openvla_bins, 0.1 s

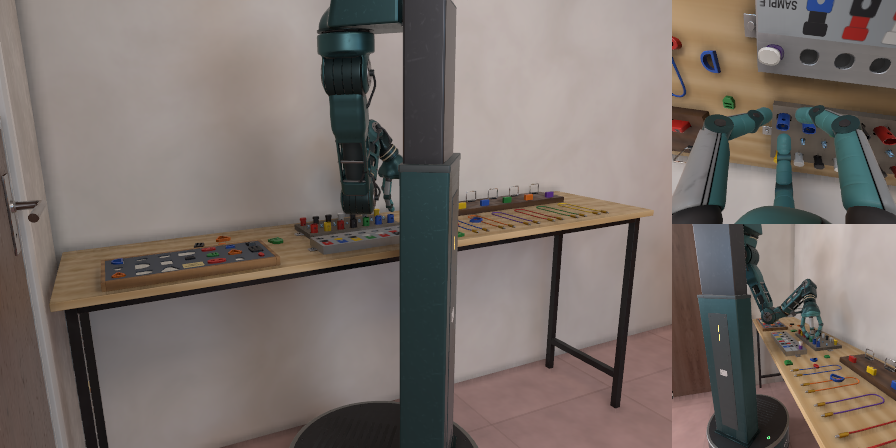R 186 -61 1695, 7 94 35, -100 6 4, 33, tips 0 -25 152, 21 12 153, -21 12 153. Base. Camera 426, -3 -97 -24

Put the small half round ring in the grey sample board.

150 131 130 124 145 135 57 128 128 128 128 128 128 128 128 128 128 128 128
